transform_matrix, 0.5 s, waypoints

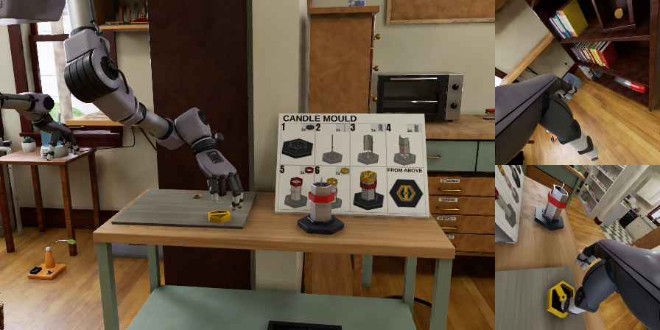R 175 -543 66, 2 -1 -100, -32 -95 0, 70, tips 15 4 124, 24 89 126, 5 89 126, -11 40 66, -27 38 59. L 299 224 95, 0 0 -100, -100 0 0, 96, tips 15 12 123, 26 -105 124, 5 -106 125, -16 -106 122, -40 -102 103. Base. Camera -806 -1152 443, 85 47 -24, 48 -88 -2
right matrix: 0.946 -0.322 0.021 0.175 -0.322 -0.947 -0.007 -0.543 0.022 0.000 -1.000 0.066; gripper: 0.070; thumb: 0.015 0.004 0.124; index: 0.024 0.089 0.126; middle: 0.005 0.089 0.126; ring: -0.011 0.040 0.066; little: -0.027 0.038 0.059
left matrix: 0.000 -1.000 0.000 0.299 -1.000 0.000 0.001 0.224 -0.001 0.000 -1.000 0.095; gripper: 0.096; thumb: 0.015 0.012 0.123; index: 0.026 -0.105 0.124; middle: 0.005 -0.106 0.125; ring: -0.016 -0.106 0.122; little: -0.040 -0.102 0.103
base: 0.000 0.000 0.000

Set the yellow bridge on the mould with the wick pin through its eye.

right matrix: 0.945 -0.326 0.001 0.180 -0.326 -0.945 0.003 -0.519 0.000 -0.004 -1.000 0.058; index: 0.024 0.090 0.126; ring: -0.012 0.040 0.065
left matrix: 0.000 -1.000 0.000 0.299 -1.000 0.000 -0.001 0.223 0.001 0.000 -1.000 0.095
